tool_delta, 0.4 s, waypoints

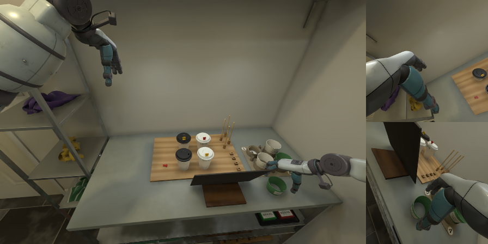R 487 662 418, 0 100 0, -62 0 79, 104, tips 22 -4 154, 34 120 155, 9 120 155. L -277 186 576, 0 100 0, 12 0 -99, 119, tips 22 14 152, 30 -130 154, 6 -130 154. Base. Camera 747, 0 58 81, 100 0 0

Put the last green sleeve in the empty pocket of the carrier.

R496500525500500500494t500504500i499496500m500495500 L500500500 B500500500
